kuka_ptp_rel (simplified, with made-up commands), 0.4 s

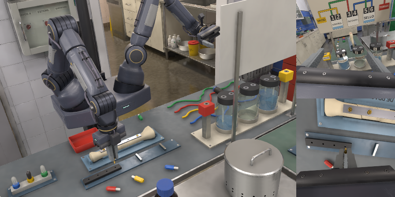R joints -24 47 -27 90 -1 48 -7, 519 -162 67, 0 0 -100, -21 98 0, 8. L joints 65 6 -20 113 90 85 25, 318 544 299, 100 -4 -8, -6 -96 -27, 110. Torso joints 539. Base. Camera 1340 -429 741, -78 41 -47, 51 86 -9

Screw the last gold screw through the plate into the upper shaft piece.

R: PTP_REL {A1 1.79, A2 -4.47, A3 9.35, A4 3.94, A5 -10.02, A6 0.61, A7 -33.69}
R: GRIP(0.0)
L: PTP_REL {A1 -0.01, A2 0.05, A3 0.01, A4 0.01, A5 0.02, A6 -0.02, A7 -0.05}
